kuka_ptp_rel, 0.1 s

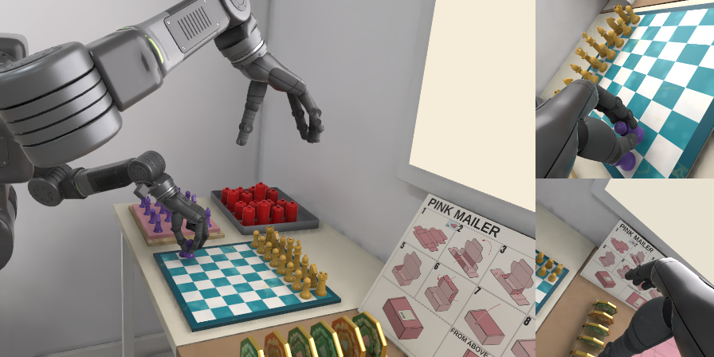R joints 110 76 -84 116 -100 80 -139, 433 -344 412, 5 0 -100, 100 0 5, 96, tips 15 -12 123, 21 106 124, 4 106 125, -13 107 122, -28 104 102. L joints 15 16 -40 111 12 -73 17, 404 25 51, 4 -3 -100, -87 49 -5, 4, tips 15 -37 124, 24 -54 125, 7 -57 125, -10 -42 56, -22 -42 51. Torso joints 374. Base. Camera 88 -1032 565, 42 86 -28, 91 -42 7

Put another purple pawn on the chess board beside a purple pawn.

L: PTP_REL {A1 -0.31, A2 0.02, A3 -0.12, A4 -0.40, A5 -0.24, A6 0.65, A7 0.01}
L: GRIP(0.0)
L: SET_thumb({thumb_x -0.8, thumb_y 6.7, thumb_z 2.7})
L: SET_index({index_x 0.6, index_y -3.2, index_z 1.5})
L: SET_middle({middle_x 0.6, middle_y -3.4, middle_z 2.2})
